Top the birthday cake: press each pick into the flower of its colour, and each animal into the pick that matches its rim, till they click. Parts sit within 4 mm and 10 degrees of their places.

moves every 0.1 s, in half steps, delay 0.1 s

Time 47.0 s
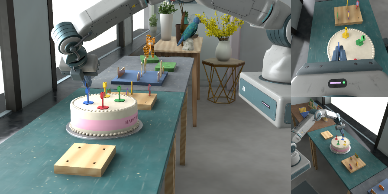C515 R457572553511570570599499486002e529494528

hold
R500494498500500500520
hold
hold
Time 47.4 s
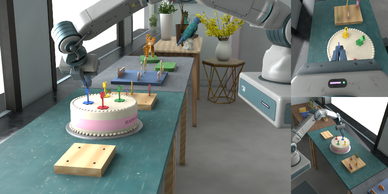C515 R457571553511571570599499486017e529493528

hold
hold
hold
R500478496
R500456496500500500514
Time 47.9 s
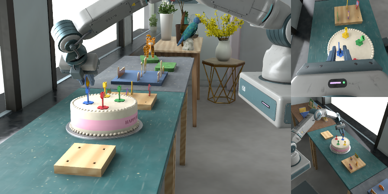C515 R457571552511571570599499486022e529492528

R504438518
R510440550
R515468584
R519504602500502500500
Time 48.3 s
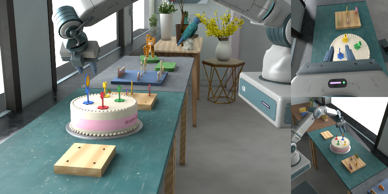C515 R457560556511571570599499486036e531486531

R519530608
R519540608502500502500
R519546606
R519548602
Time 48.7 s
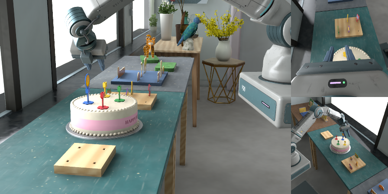C515 R462565581511570570599500485036e532480542

R519552600500502500500
R519554600
R517556600
R517554594
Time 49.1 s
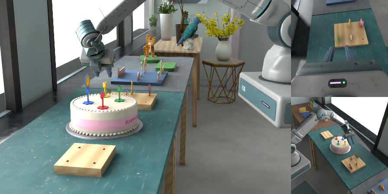C515 R466576602511570570599500484036e529484552

R513544576
R510534552
R504516528
R502506508
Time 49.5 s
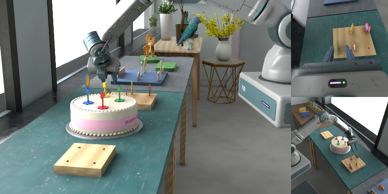C515 R468584615511571570599500484036e527488557

hold
hold
R494520514500500502488
R490542524
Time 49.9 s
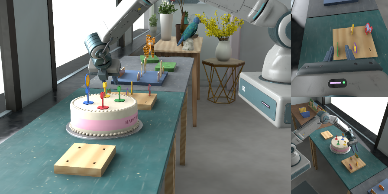C515 R468585616511571570599500485035e527489558

R490558522500498500500
R494558510
R498546504
R500532502
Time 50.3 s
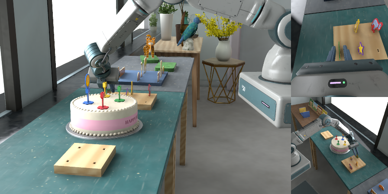C515 R466595620510571570599500485024e524496560

hold
hold
R500500500
R500502500500500500476
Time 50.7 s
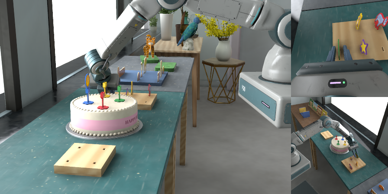C515 R466599620510571570599500485024e523499560

hold
hold
hold
hold
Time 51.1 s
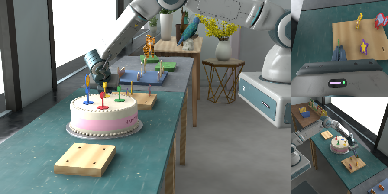C515 R466600620510571570599500485002e523500560

hold
R502476496
R502450490
R504424472
R504412454
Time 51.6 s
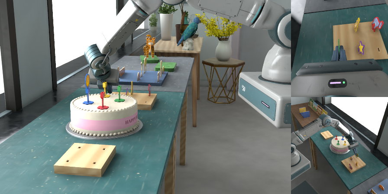C515 R467591618510571570599501486002e525492559

R503410440
R505414434
R507420428
R507424422
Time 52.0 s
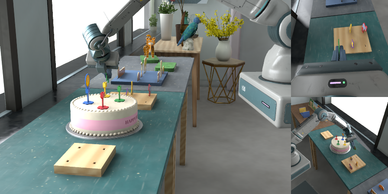C515 R468573604510571570599501486002e532479552

R507430416
R507438412e526464456
R507448406e524472454
R507456402e522480456
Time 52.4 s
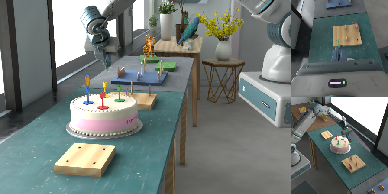C515 R469560586510570570599500486002e538471543

R509468400e518488458
R509480402e512494458
R507490418e506500466
R503498442e502504476
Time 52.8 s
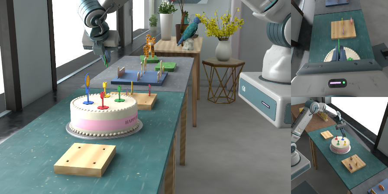C515 R471555566510570570599500486002e541469535

R502502472e500504488
R500502490498502500500e500502496
R500500500
hold
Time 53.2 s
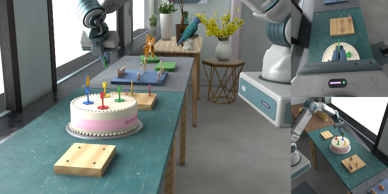C515 R471555562511571570599500485002e540469533

hold
hold
R524516496500498498500
R546536492
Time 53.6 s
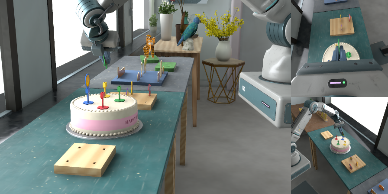C515 R473556562511571570599500485002e541469533

R552550490
R542552494
R526546496500500498500
R512534498
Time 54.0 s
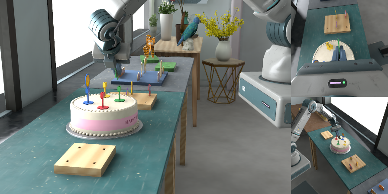C515 R481566561511570570599499486002e542468531

R504518500
hold
R500500500
hold
hold
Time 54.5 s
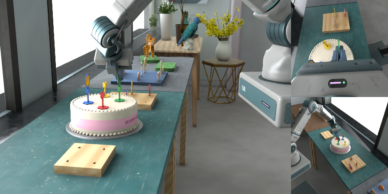C515 R482568561511571570599499486002e541469531

hold
R498506502
R498512502
R498516502500502502500
R500518500
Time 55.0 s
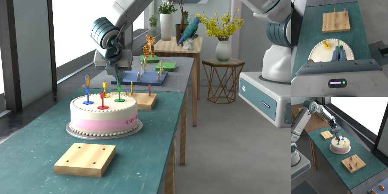C515 R482570561511571570599499486002e540471531

R500524502
R500524502
R500526502
hold
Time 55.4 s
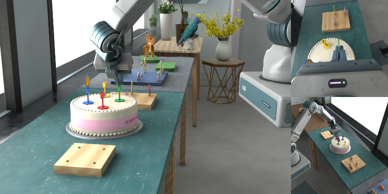C515 R482572561511570571599500485002e539472530

hold
R500510502
R500498502
R498494504
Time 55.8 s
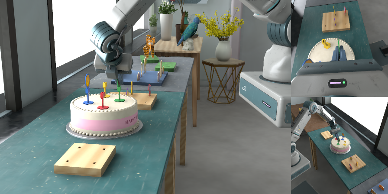C515 R482572561511570570599500485002e540472530

R500494502500500500500
hold
hold
R500494502502500500520
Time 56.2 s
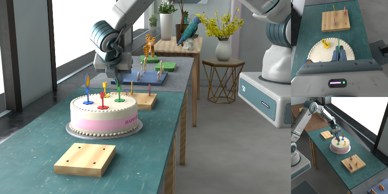C515 R482572561511571570599499485002e540471531

hold
hold
hold
hold
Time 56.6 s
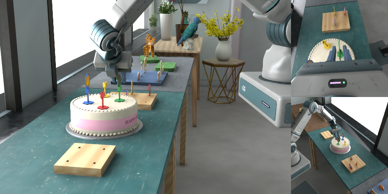C515 R481571561511570570599499485022e540471530

hold
hold
R500480496
R500456498498500500514
R502438522496500502500
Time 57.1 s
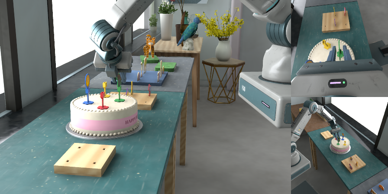C515 R481568561511570570599499485023e542469531

R507438556494500502500
R509462586492500502500
R511494604490500500500
R511518610490500500500
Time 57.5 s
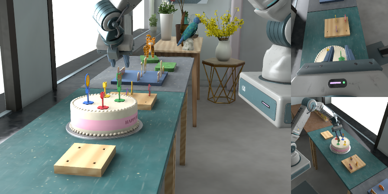C515 R483558573510574567599500485036e546461540

R511528610490498502500
R513536608488498502500
R513542606488500502500
R511546604488500502500
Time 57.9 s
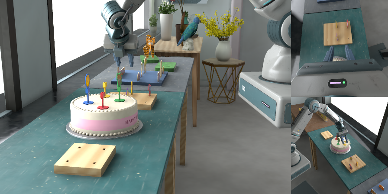C515 R485565596509579561599499486036e545461553

R511548602490500502500
R513548600490500502500
R511552600490500502500
R511552598490500504500
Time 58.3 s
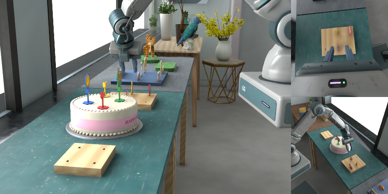C515 R488575617509584554599499485036e542466566

R511550594492500502500
R509540576494498502500
R507530554
R504516528
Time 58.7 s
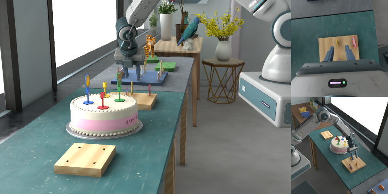C515 R489584633508586550599500485036e541471576

R502504508500500500500
R500500500
hold
R498504502500500500488
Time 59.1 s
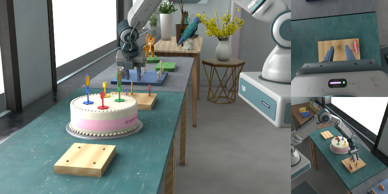C515 R490586637507587549599500486036e540472579

R494520510
R490540520500502500500
R492554520
R496558512
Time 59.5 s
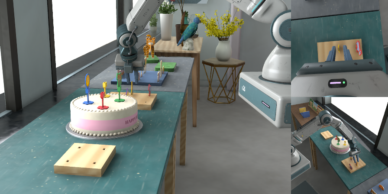C515 R488593640508587549599500485024e537478581

R498546504
R498532500
R500514500
hold
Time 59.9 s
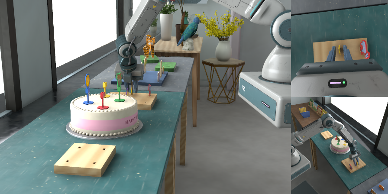C515 R488600640508587549599500485024e534484582

hold
R500500498500500500476
hold
R500500500
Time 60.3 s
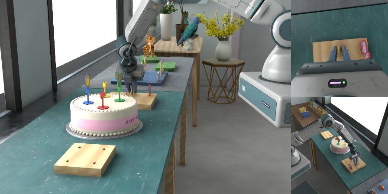C515 R488600640508587549599500485003e534483582

hold
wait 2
R496476490
R490452476
R476432448
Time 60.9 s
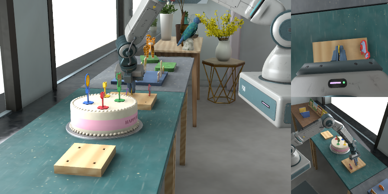C515 R488597639508587549599500485002e536480581

R467428426e512458452
R461430412500500500500
R459432408
R459434408
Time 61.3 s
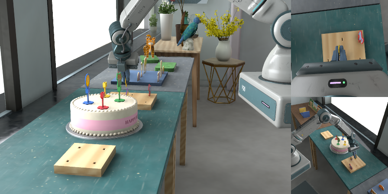C515 R482585626507587549599500485002e537474573

R459436408
R457440408
R457440406
R457442406
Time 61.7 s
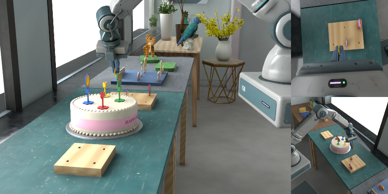C515 R472570605507587549599500485002e539468562

R457444404
R455448404e494506474
R457454408e490512476
R465470426
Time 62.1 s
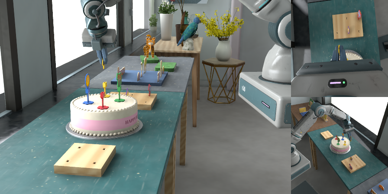C515 R463558585507587550599500485002e538469555

R475490444
R486500470
hold
hold
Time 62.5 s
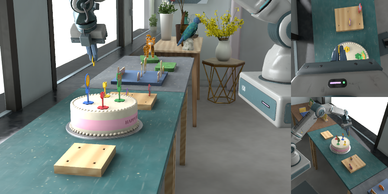C515 R459556575508586550599500485002e536472552

hold
hold
hold
R522516498
R542536494
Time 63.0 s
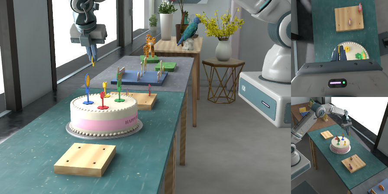C515 R459556575507587549599500485002e536471552

R546550492
R536552494
R522546498498498498500
R510532498
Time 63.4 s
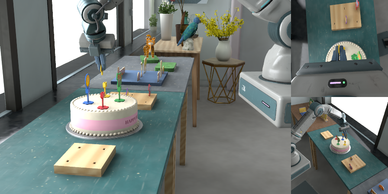C515 R467565574507586550599500485002e538469551

R502516500
hold
R500500500
hold
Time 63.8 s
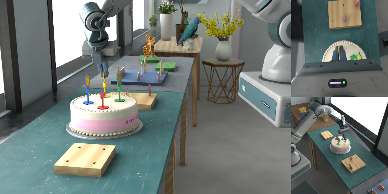C515 R468569574508587549599499486002e537470551

hold
R500506500
R500516500502502500500
R500530500
